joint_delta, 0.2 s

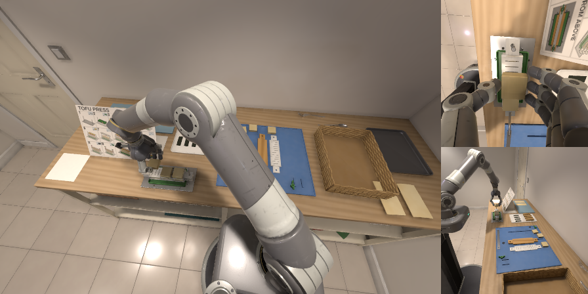R joints -50 47 20 83 -37 63 54, 361 566 157, 3 0 -100, 100 8 3, 46, tips 0 -36 176, 30 32 178, 0 33 178, -30 33 178. Torso joints 874. Base. Head 10 55. Camera 11 171 873, 57 10 -82, 17 -99 0

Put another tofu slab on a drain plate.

R487511499481498504505497t500502500i500500500m500498500r500499500 B500500500
